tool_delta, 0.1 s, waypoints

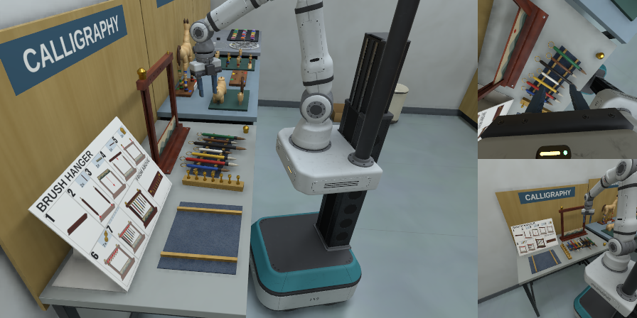R -111 440 1116, 6 100 -2, 84 -4 54, 48. Base. Camera 687, 1 56 83, 100 -2 0

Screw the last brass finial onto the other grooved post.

R508530532500501471500 B499500500
